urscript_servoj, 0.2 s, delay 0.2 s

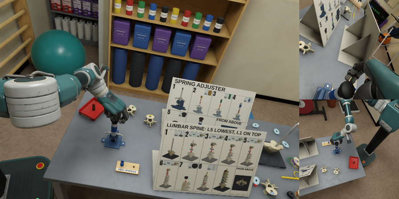R joints 114 36 -126 113 -116 75 -66, 549 -133 178, 0 0 -100, 84 -54 0, 42, tips 15 18 124, 24 75 125, 6 76 125, -10 40 66, -21 39 60. Torso joints 665. Base. Camera 427 -709 846, 31 67 -67, 95 -27 16
servoj([1.9907, 0.6197, -2.1924, 1.9666, -2.0306, 1.3171, -1.1448])
rq_move(143)
set_thumb([0.015, 0.018, 0.124])
set_index([0.024, 0.075, 0.125])
set_middle([0.006, 0.076, 0.125])
set_ring([-0.010, 0.040, 0.066])
set_little([-0.021, 0.039, 0.060])
set_torso([0.665])
set_base([0.000, 0.000, 0.0000])

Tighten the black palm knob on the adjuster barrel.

servoj([1.9865, 0.8779, -2.1912, 1.9996, -2.0621, 0.8019, -2.0230])
